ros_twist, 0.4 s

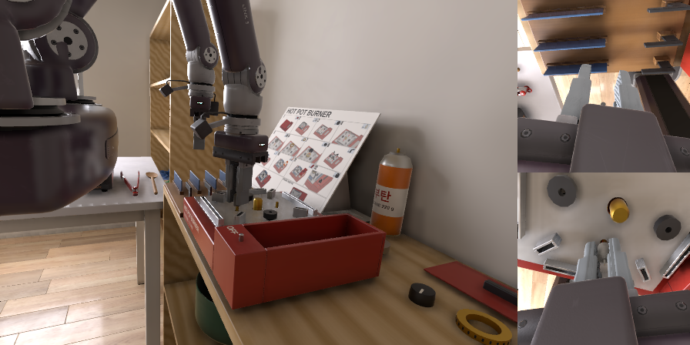R 360 27 88, 0 0 -100, 50 -87 0, 14. L 348 301 151, -1 0 -100, -26 -97 0, 30. Base. Camera 158 -492 262, 41 88 -22, 91 -41 7

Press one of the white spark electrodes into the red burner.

right_twist: {linear: {x: 0.001, y: -0.001, z: -0.010}, angular: {x: 0.00, y: 0.00, z: 0.00}}
right_gripper: {position: 0.000}
left_twist: {linear: {x: 0.001, y: 0.000, z: 0.000}, angular: {x: 0.00, y: 0.00, z: 0.00}}
left_gripper: {position: 0.030}
cmd_vel: {linear: {x: 0.000, y: 0.000}, angular: {z: 0.000}}
